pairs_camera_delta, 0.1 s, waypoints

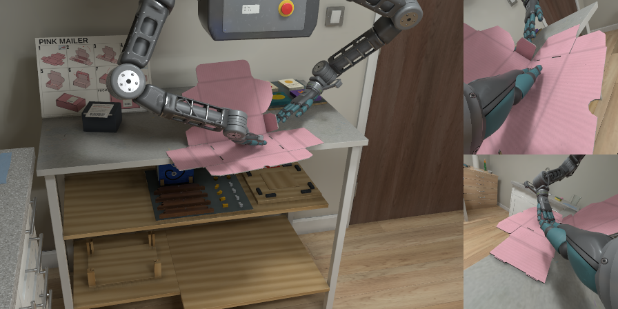R 259 -105 1923, -4 98 17, -85 5 -52, 29, tips 55 104 74, 27 143 97, 4 153 102, -18 145 97. L 55 19 1784, -1 83 55, -31 52 -80, 30, tips 56 -104 74, 27 -144 97, 4 -155 99, -18 -145 97. Base. Camera 1732, 4 -88 -47

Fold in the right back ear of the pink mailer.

R: position x=-49 y=+20 z=-10 rotation rx=+1.0 ry=-0.7 rz=+1.0 grip=+2 thumb thumb_x=+1 thumb_y=+0 thumb_z=+0 index index_x=+0 index_y=+1 index_z=-1 middle middle_x=+1 middle_y=+1 middle_z=-1 ring ring_x=+0 ring_y=-1 ring_z=+1 | L: position x=-3 y=+5 z=+0 rotation rx=-2.4 ry=-0.8 rz=+0.3 grip=-15 thumb thumb_x=+0 thumb_y=+0 thumb_z=+0 index index_x=+0 index_y=+2 index_z=+2 middle middle_x=-2 middle_y=+10 middle_z=+11 ring ring_x=+1 ring_y=+2 ring_z=+2 | base forward=+1 left=+0 turn_left=+0.0
